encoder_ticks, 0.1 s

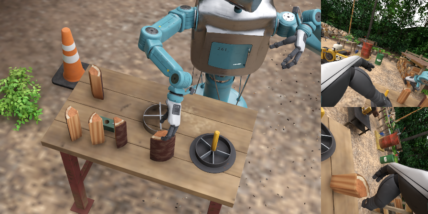R joints 123 34 -102 71 69 -71 18, 714 -296 991, 6 -45 -89, 97 23 -5, 66, tips 15 6 125, 21 87 126, 4 88 125. L joints 98 51 -27 133 75 -87 109, 465 138 1208, 31 -82 -49, -95 -29 -11, 96, tips 15 12 123, 21 -106 124, 4 -106 125. Torso joints 178. Base. Camera 1703 -277 2391, -62 -2 -79, -7 100 3
3445,2436,892,2858,2832,1244,2253,66,15,6,125,21,87,126,4,88,125,3165,2630,1746,3559,2896,1057,3294,96,15,12,123,21,-106,124,4,-106,125,178,0,0,2048

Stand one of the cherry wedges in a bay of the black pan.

3439,2436,891,2860,2827,1249,2257,66,15,6,125,21,87,126,4,88,125,3165,2630,1746,3559,2896,1057,3294,96,15,12,123,21,-106,124,4,-106,125,178,0,0,2048
